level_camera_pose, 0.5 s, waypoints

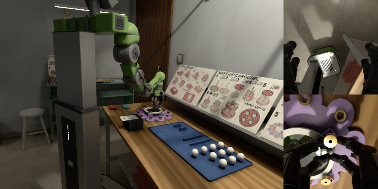R 157 475 1463, 0 100 0, 86 0 50, 21, tips 18 -19 147, 18 19 147, -18 6 142, -18 -7 143. L -578 389 1602, 0 100 0, 82 0 57, 126, tips 18 74 147, 18 -74 147, -18 -74 147, -18 74 147. Base. Camera 539, 1 25 97, 100 -4 0
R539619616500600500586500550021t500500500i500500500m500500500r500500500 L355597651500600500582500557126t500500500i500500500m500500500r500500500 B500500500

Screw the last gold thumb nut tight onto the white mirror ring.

R541617618500600500528500596031t500494499i500506499m500512502r500489502
